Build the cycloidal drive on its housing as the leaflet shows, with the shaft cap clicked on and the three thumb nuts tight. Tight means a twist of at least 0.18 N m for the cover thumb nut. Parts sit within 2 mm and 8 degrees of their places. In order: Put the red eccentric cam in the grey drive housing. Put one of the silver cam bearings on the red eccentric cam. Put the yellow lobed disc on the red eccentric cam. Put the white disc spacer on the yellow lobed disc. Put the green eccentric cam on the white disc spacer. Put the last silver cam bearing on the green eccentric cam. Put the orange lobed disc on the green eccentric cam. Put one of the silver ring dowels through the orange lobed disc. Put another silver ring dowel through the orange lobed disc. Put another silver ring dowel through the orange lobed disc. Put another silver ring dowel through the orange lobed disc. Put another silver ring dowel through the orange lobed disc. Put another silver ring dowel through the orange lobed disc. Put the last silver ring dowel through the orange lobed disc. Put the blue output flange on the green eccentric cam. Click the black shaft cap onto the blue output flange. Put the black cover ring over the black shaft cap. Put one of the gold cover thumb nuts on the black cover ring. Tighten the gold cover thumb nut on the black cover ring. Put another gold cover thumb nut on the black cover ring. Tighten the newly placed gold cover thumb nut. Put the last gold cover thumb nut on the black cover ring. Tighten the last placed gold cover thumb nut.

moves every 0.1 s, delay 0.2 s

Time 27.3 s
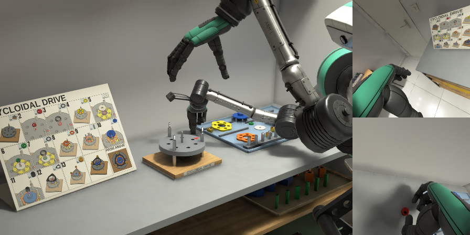C519 R516682736500600500495500600016t517525607i517569608m506543574r490540566l479539560e599657698 L513574552500600500600500502096t515512623i521394624m504394625r487393622l472396602e574588508

R500495500500475500500
R500498499500470500500
R500500499500468500500
R500500500500468500500
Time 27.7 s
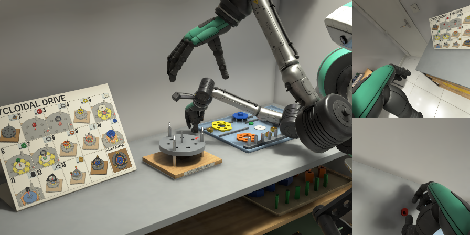C519 R516681736500600500463500593016t517525607i517569608m506543574r490540566l479539560e606657702 L513574552500600500600500502096t515512623i521394624m504394625r487393622l472396602e574588508

R500500500500468500500
R500500500500467501500
R500500500500467501500
R500500500500468500500
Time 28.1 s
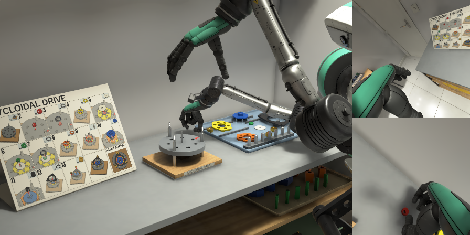C519 R515681736500600500424500565016t517525607i517569608m506543574r490540566l479539560e615656707 L513574552500600500600500502096t515512623i521394624m504394625r487393622l472396602e574588508

R500500500500468500500
R500501501500469500500
R499503501500473500500
R498504500499478501500
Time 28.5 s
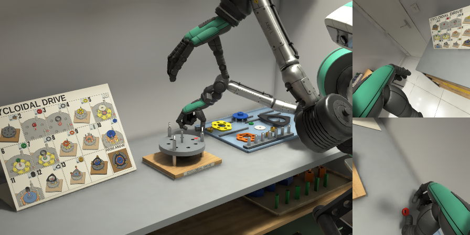C519 R515682736501600501403500523016t517525607i517569608m506543574r490540566l479539560e618652712 L513574552500600500600500502096t515512623i521394624m504394625r487393622l472396602e574588508

R499503500499487501500
hold
hold
hold
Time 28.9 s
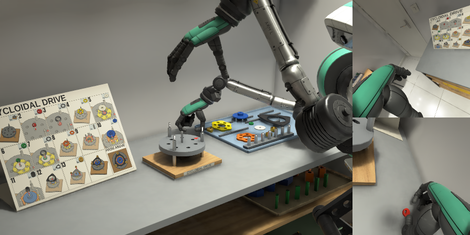C519 R515683736500600500400500502016t517525607i517569608m506543574r490540566l479539560e617650713 L513574552500600500600500502096t515512623i521394624m504394625r487393622l472396602e574588508

hold
R501501500
R501503500500498500500
R501504501500497500500
R501504501500497500500
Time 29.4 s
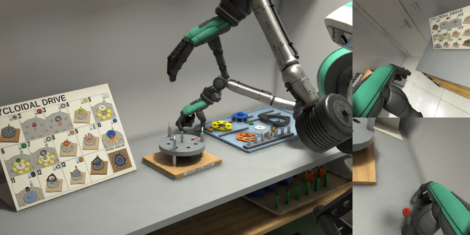C519 R515684736500600500400500501016t517525607i517569608m506543574r490540566l479539560e618650713 L513574552500600500600500502096t515512623i521394624m504394625r487393622l472396602e574588508

R501504501500497500500
R501505500500497500500
R501504500500498500500
R501504500
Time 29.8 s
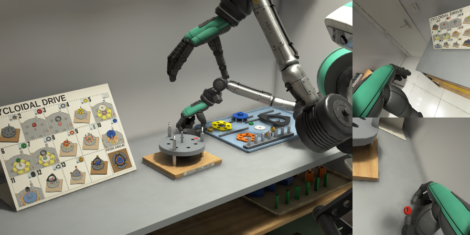C519 R515686737499600500400499497016t517525607i517569608m506543574r490540566l479539560e618651713 L513574552500600500600500502096t515512623i521394624m504394625r487393622l472396602e574588508

R501503500
R500503500
R500502500
R500501500
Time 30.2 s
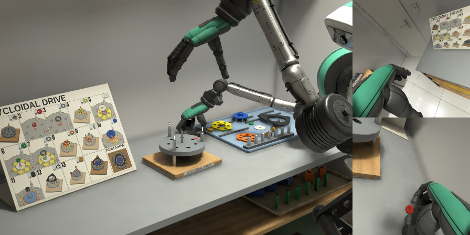C519 R516687737500600500400500496016t517525607i517569608m506543574r490540566l479539560e618651713 L513574552500600500600500502096t515512623i521394624m504394625r487393622l472396602e574588508

R500501500
R500502500
R500502500
R500502500
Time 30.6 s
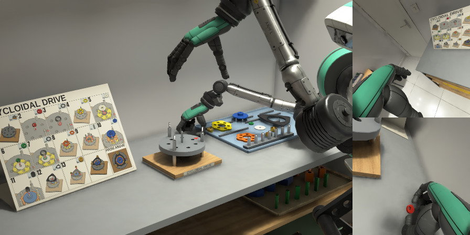C519 R516688737500600500400500496016t517525607i517569608m506543574r490540566l479539560e618651713 L513574552500600500600500502096t515512623i521394624m504394625r487393622l472396602e574588508

hold
R500501500
R500502500
R501502500
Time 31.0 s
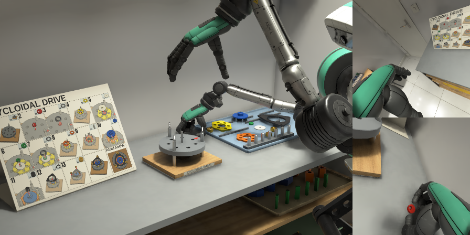C519 R516689737500600500400500496016t517525607i517569608m506543574r490540566l479539560e618651712 L513574552500600500600500502096t515512623i521394624m504394625r487393622l472396602e574588508

R501502500
R500500500
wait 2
Ri500501500
hold
